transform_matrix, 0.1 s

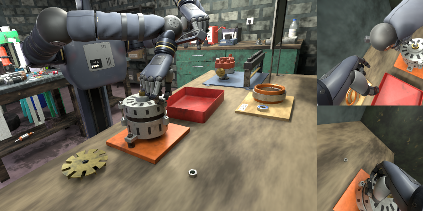R 582 -21 140, 1 0 -100, 37 -93 0, 4, tips 17 33 106, 18 61 108, 6 44 74, -10 40 66, -21 39 60. L 511 180 274, 0 0 -100, -97 25 0, 45, tips 15 -6 125, 15 -87 125, 6 -44 74, -10 -40 66, -21 -39 60. Camera 1002 -344 345, -75 55 -37, 62 78 -9
right matrix: 0.930 0.367 0.005 0.582 0.367 -0.930 -0.001 -0.021 0.004 0.003 -1.000 0.140; gripper: 0.004; thumb: 0.017 0.033 0.106; index: 0.018 0.061 0.108; middle: 0.006 0.044 0.074; ring: -0.010 0.040 0.066; little: -0.021 0.039 0.060
left matrix: -0.251 -0.968 -0.004 0.511 -0.968 0.251 -0.002 0.180 0.003 0.003 -1.000 0.274; gripper: 0.045; thumb: 0.015 -0.006 0.125; index: 0.015 -0.087 0.125; middle: 0.006 -0.044 0.074; ring: -0.010 -0.040 0.066; little: -0.021 -0.039 0.060

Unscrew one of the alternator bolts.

right matrix: 0.917 0.399 0.005 0.582 0.399 -0.917 -0.001 -0.022 0.004 0.003 -1.000 0.142; gripper: 0.000; thumb: 0.017 0.036 0.106; index: 0.018 0.056 0.108; middle: 0.006 0.043 0.074
left matrix: -0.252 -0.968 -0.004 0.511 -0.968 0.252 -0.002 0.179 0.002 0.003 -1.000 0.274; index: 0.015 -0.088 0.125; ring: -0.010 -0.041 0.066
